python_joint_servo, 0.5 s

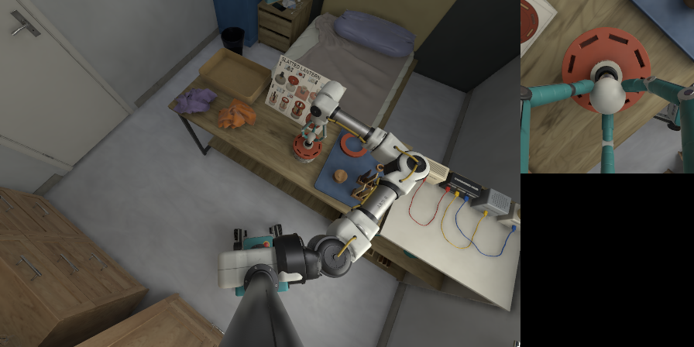R joints 99 57 -92 103 93 -93 -107, 589 -328 966, 0 0 -100, -89 45 0, 38, tips 0 -25 198, 22 13 199, -22 13 199. Torso joints 333. Base. Camera 76 -14 1832, 36 -3 -93, -10 -100 0
arm.servo_j([1.720, 1.001, -1.601, 1.802, 1.631, -1.617, -1.874])
arm.gripper.move(0.038)
arm.move_thumb(0.000, -0.025, 0.198)
arm.move_index(0.022, 0.013, 0.199)
arm.move_middle(-0.022, 0.013, 0.199)
torso.move(0.333)
base.move(0.000, 0.000, 0.000)

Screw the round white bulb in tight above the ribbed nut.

arm.servo_j([1.707, 1.003, -1.604, 1.806, 1.619, -1.602, -1.872])
arm.gripper.move(0.023)
arm.move_thumb(0.000, -0.008, 0.194)
arm.move_index(-0.002, 0.000, 0.191)
arm.move_middle(0.002, -0.001, 0.190)
